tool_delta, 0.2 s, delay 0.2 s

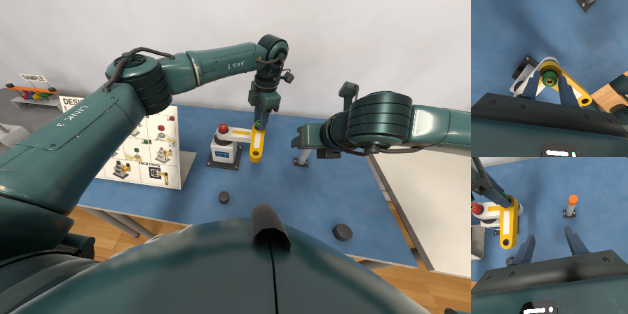R 193 295 302, 1 79 61, 100 0 -2, 59. L 83 331 441, -2 100 0, 30 1 -95, 37. Base. Head 9 49. Camera 533, 0 76 65, 100 0 0

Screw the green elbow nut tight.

R500500500 L500501500500501400500 B500500500
